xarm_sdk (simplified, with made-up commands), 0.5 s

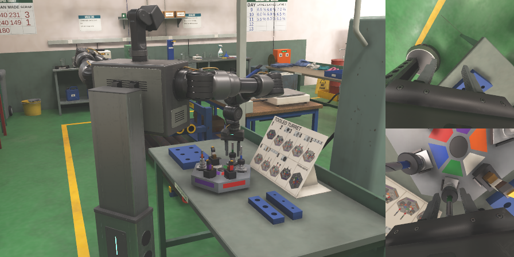R 476 -217 118, 0 0 -100, -25 97 0, 45. L 470 401 232, 0 0 -100, 96 -27 0, 58. Base. Camera -1162 -922 751, 84 48 -27, 49 -87 -2
right.set_servo_cartesian([475.9, -216.8, 117.5, -179.8, -0.2, -165.6])
right.set_gripper_position(350)
left.set_servo_cartesian([469.6, 400.7, 231.7, -179.9, 0.0, 74.0])
left.set_gripper_position(444)
base.move(0.0, 0.0, 0.0)

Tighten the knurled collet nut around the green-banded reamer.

right.set_servo_cartesian([475.5, -216.8, 117.6, -179.7, -0.7, -120.1])
left.set_servo_cartesian([469.6, 400.7, 231.8, -180.0, 0.0, 74.0])
